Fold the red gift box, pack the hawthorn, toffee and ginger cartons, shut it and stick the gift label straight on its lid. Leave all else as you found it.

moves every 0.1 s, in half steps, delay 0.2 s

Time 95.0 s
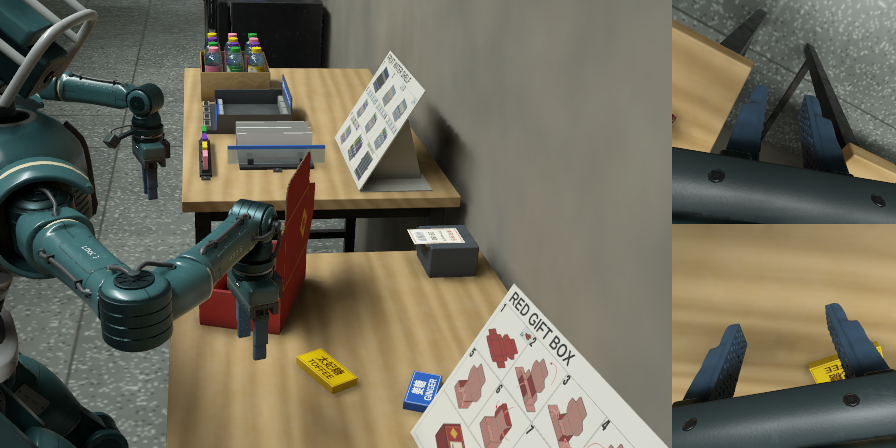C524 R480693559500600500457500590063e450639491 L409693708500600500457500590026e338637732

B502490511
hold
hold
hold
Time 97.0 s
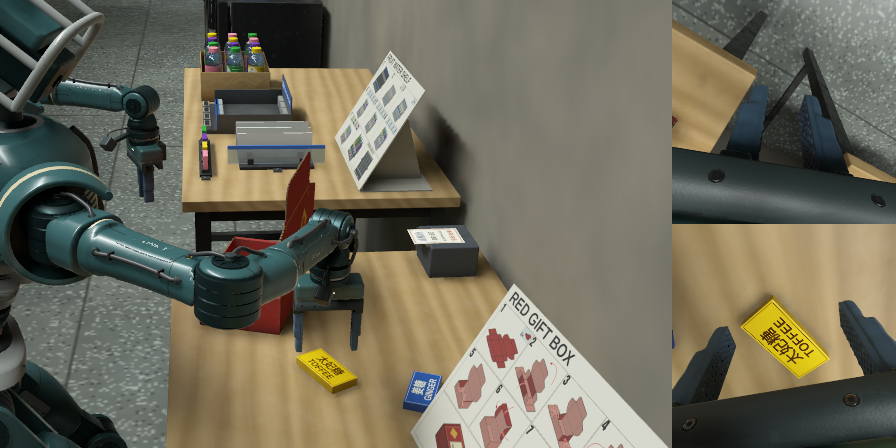C524 R511702575500600499402500481082e476641508 L408693705500600500453500588026e335638724

R531512521500450500500
R518506512500472500500
hold
hold
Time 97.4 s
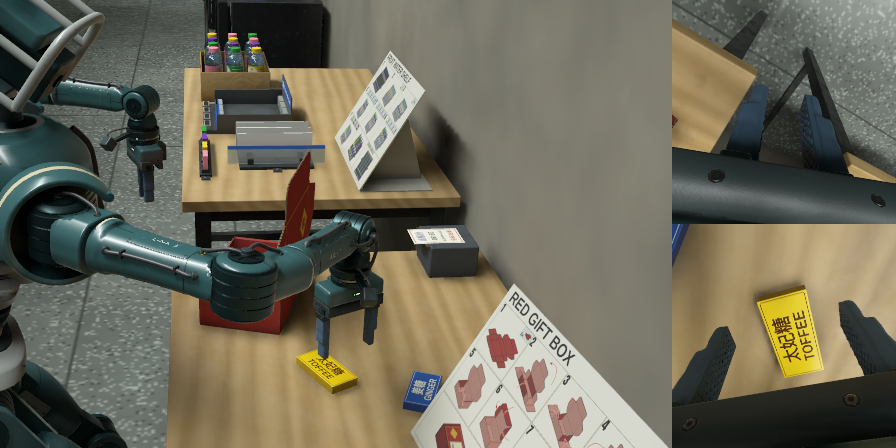C524 R518705580500600500418500443082e481642515 L408693705500600500453500588026e335637724

hold
hold
R487524520
R471548539
R464566549
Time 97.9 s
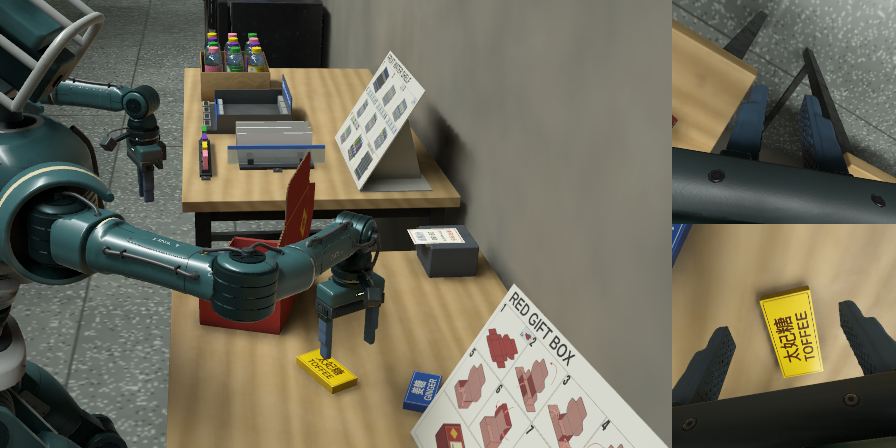C524 R519705580500600500419500442082e481643516 L408693705500600500453500588026e335637724

R466568549
R473568538e509522533
R482560524
R492536510
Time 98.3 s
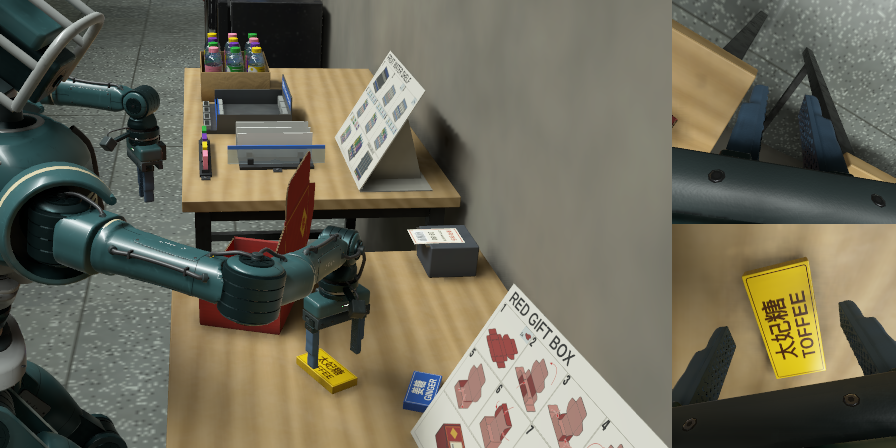C524 R513717589500600500419500442082e483648522 L408693705500600500453500588026e335637724

hold
hold
R500500500500500500466
hold
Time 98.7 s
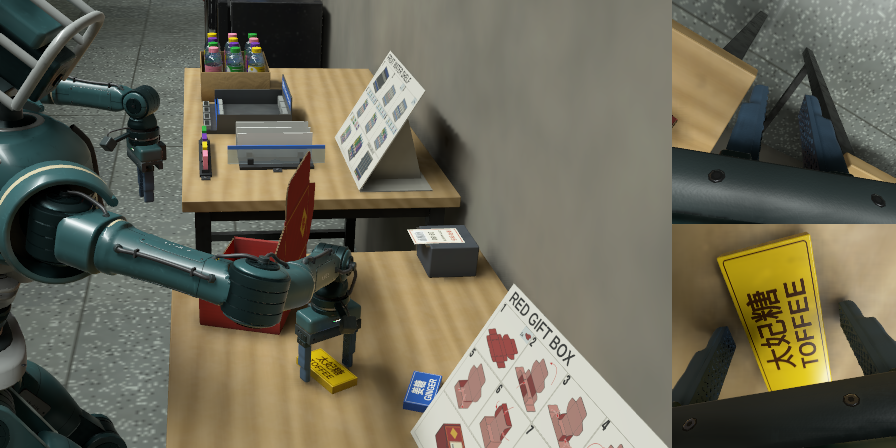C524 R510725593500600500419500442082e484650525 L408693705500600500453500588026e335637724

hold
hold
hold
hold
